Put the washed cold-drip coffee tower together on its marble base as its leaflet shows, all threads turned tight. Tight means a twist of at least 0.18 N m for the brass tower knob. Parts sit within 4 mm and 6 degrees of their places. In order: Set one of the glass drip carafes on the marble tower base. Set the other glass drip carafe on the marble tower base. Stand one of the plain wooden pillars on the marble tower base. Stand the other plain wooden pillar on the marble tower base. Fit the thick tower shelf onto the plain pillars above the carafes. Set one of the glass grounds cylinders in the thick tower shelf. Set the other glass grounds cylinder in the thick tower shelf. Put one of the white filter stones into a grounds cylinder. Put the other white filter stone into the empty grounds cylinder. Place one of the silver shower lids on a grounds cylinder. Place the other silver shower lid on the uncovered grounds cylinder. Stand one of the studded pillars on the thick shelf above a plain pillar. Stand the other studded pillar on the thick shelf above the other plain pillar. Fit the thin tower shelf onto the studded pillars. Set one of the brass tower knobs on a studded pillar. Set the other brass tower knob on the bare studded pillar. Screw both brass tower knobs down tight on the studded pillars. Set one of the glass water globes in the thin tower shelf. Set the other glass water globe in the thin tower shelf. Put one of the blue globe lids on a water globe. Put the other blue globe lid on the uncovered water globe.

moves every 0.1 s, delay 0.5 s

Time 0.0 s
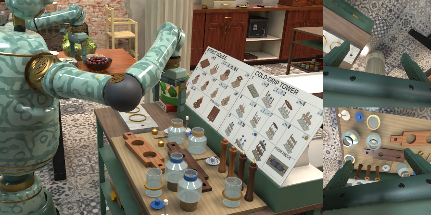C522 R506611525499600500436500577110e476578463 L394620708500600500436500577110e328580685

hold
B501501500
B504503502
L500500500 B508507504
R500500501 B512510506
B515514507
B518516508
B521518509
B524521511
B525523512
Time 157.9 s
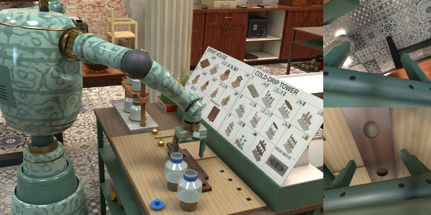C522 R527677556497600504406498466096e480576526 L361619749500600500405500530110e293578730

R499500501
hold
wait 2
R499505500500500499500
R498510501500500498500
R498514501
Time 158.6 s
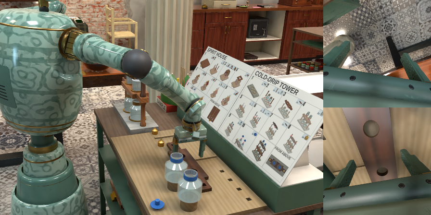C522 R527677556497600503406499467096e480576526 L361619749500600500405500530110e293578730

R499515500
R500512500
R500508500
hold
hold
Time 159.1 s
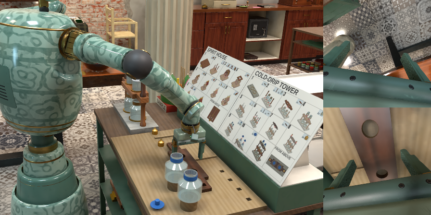C522 R526680557499600503406500466096e481577527 L361619749500600500405500530110e293578730

R500500500500500500472
hold
hold
hold
R500498500
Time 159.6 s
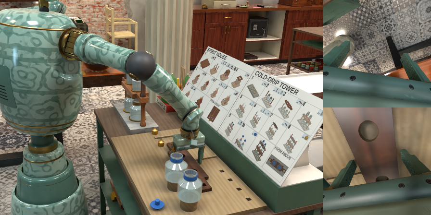C522 R526684557499600503406500466096e483579529 L361619749500600500405500530110e293578730

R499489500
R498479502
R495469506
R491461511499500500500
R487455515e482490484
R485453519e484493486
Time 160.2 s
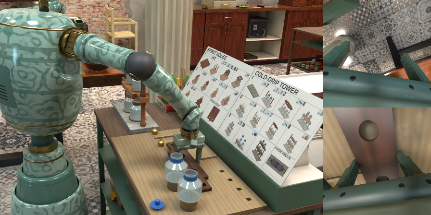C522 R526684557499600503406500466079e483579529 L361619749500600500405500530110e293578730

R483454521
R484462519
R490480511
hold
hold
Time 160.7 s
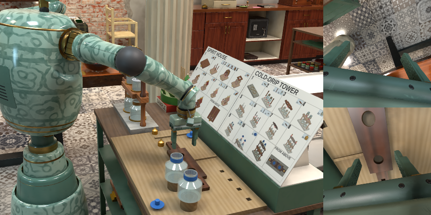C522 R522664563500600502406500467068e476573522 L361619749500600500405500530110e293578730

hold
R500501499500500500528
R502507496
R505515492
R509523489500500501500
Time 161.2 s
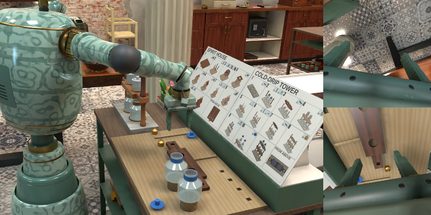C522 R518652569499600502406500467068e472571520 L361619749500600500405500530110e293578729

R511529486
R512532484500501501500
R511531484501501501500
R508528487
R506523490500500500500
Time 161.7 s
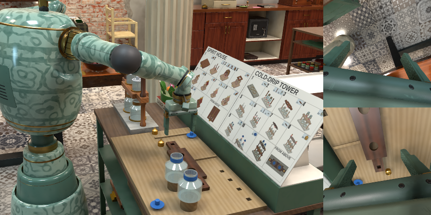C522 R520658566498600502406499467096e473572521 L361619749500600500405500530110e293578729

R504518494
R502513497
R501506498500500500500
hold
hold
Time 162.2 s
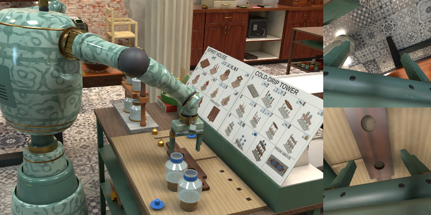C522 R525674558496600503406498467096e479575525 L361619749500600500405500530110e293578729

hold
R500504501500500499500
R500509502500501498500
R500513502
R500513501
R499510500
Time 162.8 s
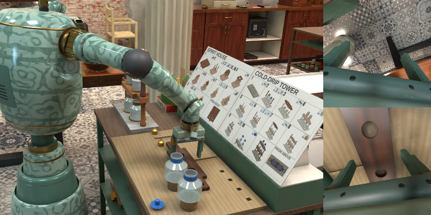C522 R525677557496600503406497467096e481576527 L361619749500600500405500530110e293578729

R499507500
hold
hold
R500500500500500500472
hold
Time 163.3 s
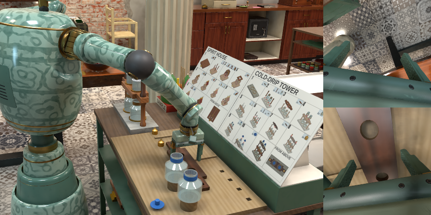C522 R525683558498600503405499468096e483578529 L361619749500600500405500530110e293578729

hold
hold
R500498500
R499489500
R499479501
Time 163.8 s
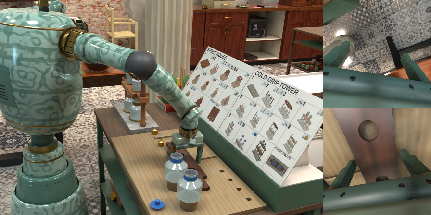C522 R525684558498600503405499468091e484578530 L361619749500600500405500530110e293578729

R496469505500500499500
R492461510e483491483
R488455515e483494484
R486452518
R484451521
R481453523499499501500
